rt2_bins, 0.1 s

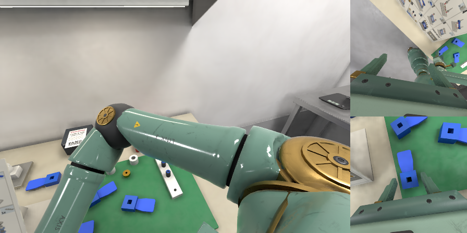R 372 6 40, 42 -26 -87, -52 -85 1, 63. L 425 304 401, 0 0 -100, 0 -100 0, 110. Base. Head -49 35. Camera 106 -66 567, 54 -61 -58, -75 -66 0

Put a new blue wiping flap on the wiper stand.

0 128 128 125 128 128 128 108 128 128 128 128 128 128 0 128 128 128 128 128
